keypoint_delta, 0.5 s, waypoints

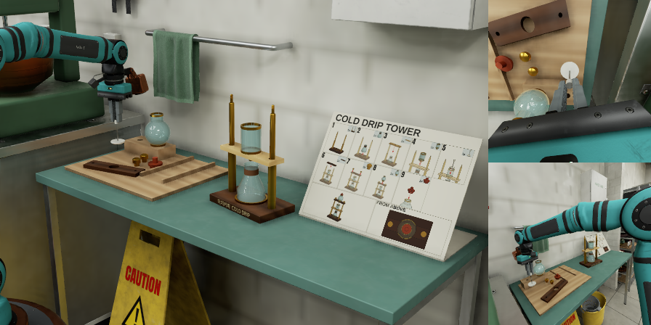R -433 538 2127, 0 100 0, -89 0 45, 12. Camera 1466, 0 31 95, 100 0 0

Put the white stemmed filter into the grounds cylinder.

R484477474488501506510500495
